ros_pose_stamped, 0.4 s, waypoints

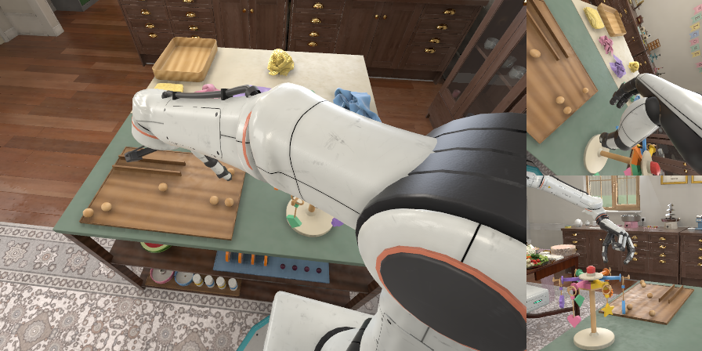R 437 388 1063, 10 -36 -93, 94 35 -3, 76, tips 21 16 177, 33 112 178, 9 116 178, -14 57 93, -30 55 84. Base. Camera 13 177 1587, 60 15 -79, 25 -97 0
pose: {position: {x: 0.4367, y: 0.3875, z: 1.0631}, orientation: {x: 0.558, y: 0.807, z: -0.122, w: 0.148}}
gripper: {position: 0.0761}
thumb: {thumb_x: 0.0212, thumb_y: 0.0165, thumb_z: 0.1767}
index: {index_x: 0.0332, index_y: 0.1120, index_z: 0.1780}
middle: {middle_x: 0.0088, middle_y: 0.1157, middle_z: 0.1779}
ring: {ring_x: -0.0137, ring_y: 0.0572, ring_z: 0.0934}
little: {little_x: -0.0302, little_y: 0.0553, little_z: 0.0845}
base: {forward: 0.0000, left: 0.0000, turn_left: 0.000}

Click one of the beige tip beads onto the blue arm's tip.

pose: {position: {x: 0.4145, y: 0.4886, z: 1.0158}, orientation: {x: 0.486, y: 0.862, z: -0.109, w: 0.094}}
gripper: {position: 0.0468}
thumb: {thumb_x: 0.0212, thumb_y: 0.0331, thumb_z: 0.1767}
index: {index_x: 0.0332, index_y: 0.0989, index_z: 0.1780}
middle: {middle_x: 0.0092, middle_y: 0.1017, middle_z: 0.1779}
ring: {ring_x: -0.0137, ring_y: 0.0572, ring_z: 0.0935}
little: {little_x: -0.0299, little_y: 0.0554, little_z: 0.0846}
base: {forward: 0.0001, left: 0.0001, turn_left: 0.000}
